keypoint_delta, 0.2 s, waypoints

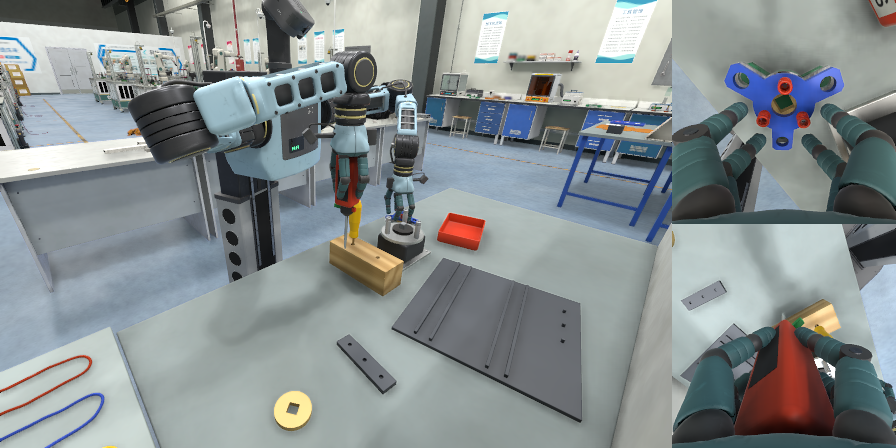R 29 220 605, 1 100 1, -24 -1 97, 16, tips 19 -15 129, 19 17 130, -19 19 131, -19 -17 130. L 214 415 927, -1 100 -1, 27 0 -96, 70, tips 18 43 131, 19 -43 131, -19 -27 132, -19 27 131. Base. Camera 476, 1 44 90, 100 -2 0

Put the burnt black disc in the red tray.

R500499500497500514504500486t499527484i500459471m501457470r501542470 L497445481516499496487499504t500503500i500496499m500481499r500518500 B500500500
